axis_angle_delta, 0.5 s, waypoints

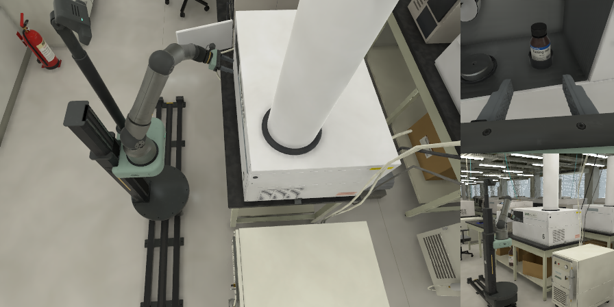R 519 422 1032, 91 -8 -41, -8 -100 0, 63. Base. Camera 432 -654 2174, 4 43 -90, 100 -5 2

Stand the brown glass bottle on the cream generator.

position: 10.9 -1.7 -1.2; rotation: -0.04 -0.72 -0.69 4.1
base: 0.0 0.0 0.0
